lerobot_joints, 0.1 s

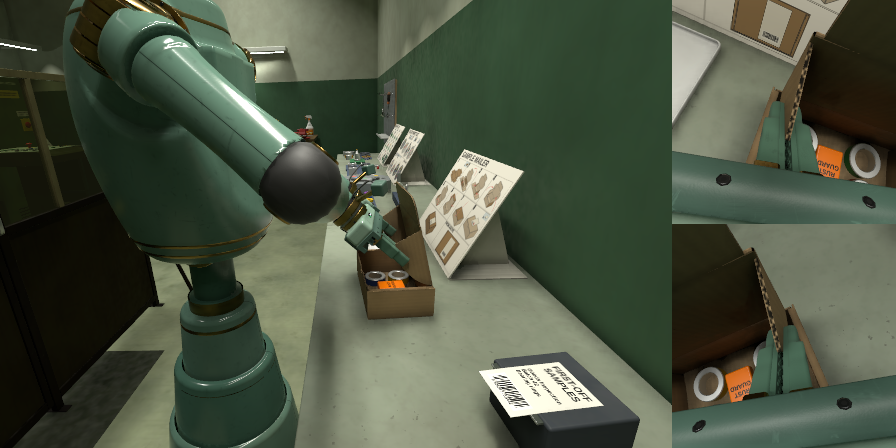R joints 56 28 -101 114 36 -109 142, 423 -94 125, 74 -7 -67, -13 -99 -4, 2. L joints 0 2 -39 111 -9 -88 76, 420 86 122, 74 13 -66, 20 -98 3, 2. Torso joints 482. Base. Camera 314 -765 419, -3 95 -31, 100 2 -3
{"right_j1.pos": 55.7, "right_j2.pos": 27.5, "right_j3.pos": -101.3, "right_j4.pos": 113.6, "right_j5.pos": 36.2, "right_j6.pos": -108.7, "right_j7.pos": 141.8, "right_grip.pos": 2, "left_j1.pos": 0.1, "left_j2.pos": 2.4, "left_j3.pos": -38.6, "left_j4.pos": 110.9, "left_j5.pos": -9.2, "left_j6.pos": -88.5, "left_j7.pos": 76.2, "left_grip.pos": 2, "t1.pos": 481.7, "forward.pos": 0.0, "left.pos": 0.0, "turn_left.pos": 0.0}

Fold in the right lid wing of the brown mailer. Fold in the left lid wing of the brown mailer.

{"right_j1.pos": 49.4, "right_j2.pos": 26.3, "right_j3.pos": -108.6, "right_j4.pos": 108.8, "right_j5.pos": 14.2, "right_j6.pos": -111.5, "right_j7.pos": 150.9, "right_grip.pos": 0, "left_j1.pos": -2.8, "left_j2.pos": 10.5, "left_j3.pos": -46.9, "left_j4.pos": 106.4, "left_j5.pos": -31.7, "left_j6.pos": -73.5, "left_j7.pos": 91.1, "left_grip.pos": 0, "t1.pos": 481.5, "forward.pos": -0.1, "left.pos": -0.1, "turn_left.pos": 0.0}
